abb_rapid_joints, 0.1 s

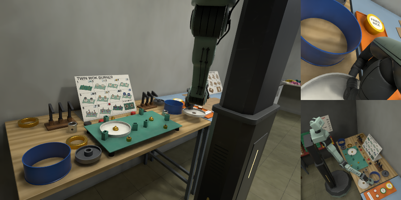R joints 61 29 69 15 -74 -33, 446 -533 44, -12 6 -99, 86 -49 -14, 0, tips 22 47 127, 25 64 130, 8 54 76, -13 52 68. Torso joints 675. Base. Camera -289 588 503, 70 -65 -30, -65 -75 10
MoveAbsJ [61.1,29.5,69.2,15.3,-73.7,-32.7], vmax, fine, tool0;
g_MoveTo 0.0;
Set_thumb [21.7,47.4,127.2];
Set_index [25.0,63.9,130.1];
Set_middle [8.3,54.0,76.1];
Set_ring [-13.4,52.2,67.7];
Set_torso [675.3];
Set_base [0.0,0.0,0.0];

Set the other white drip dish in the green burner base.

MoveAbsJ [60.2,28.6,76.3,15.6,-80.6,-32.8], vmax, fine, tool0;
Set_thumb [25.7,67.8,113.9];
Set_index [29.5,43.2,114.9];
Set_middle [8.3,53.6,76.4];
Set_ring [-13.4,51.6,68.0];
